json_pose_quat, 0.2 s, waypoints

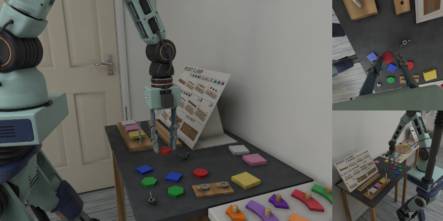R 415 21 78, 1 0 -100, 97 23 1, 41. Base. Camera 355 -714 386, 9 96 -26, 99 -10 -3
{"arm": {"position": [0.415, 0.021, 0.078], "rotation": [0.004, 0.619, 0.785, 0.002], "gripper": 0.041}, "base": [0.000, 0.000, 0.000]}

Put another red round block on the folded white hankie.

{"arm": {"position": [0.409, 0.041, 0.122], "rotation": [0.001, 0.619, 0.785, 0.000], "gripper": 0.035}}
